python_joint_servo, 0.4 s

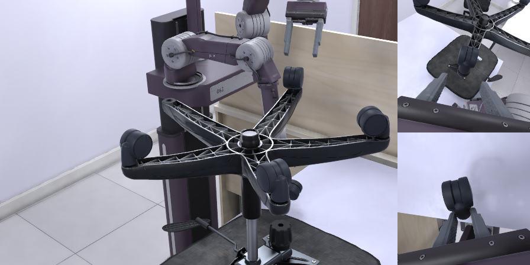R joints -5 77 94 53 25 -57, 375 -71 84, -15 32 -94, 17 -93 -34, 29. L joints -25 25 69 30 58 -51, 496 -137 602, 25 -59 -77, -92 -40 0, 70. Torso joints 826. Camera 1377 -1449 1123, -64 63 -44, 73 68 -6
right.servo_j([-0.095, 1.351, 1.649, 0.921, 0.429, -0.995])
right.gripper.move(0.029)
left.servo_j([-0.435, 0.438, 1.205, 0.528, 1.009, -0.895])
left.gripper.move(0.070)
torso.move(0.826)

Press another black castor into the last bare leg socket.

right.servo_j([0.124, 1.290, 1.827, 1.288, 0.467, -1.536])
right.gripper.move(0.000)
left.servo_j([-0.436, 0.437, 1.206, 0.527, 1.008, -0.894])
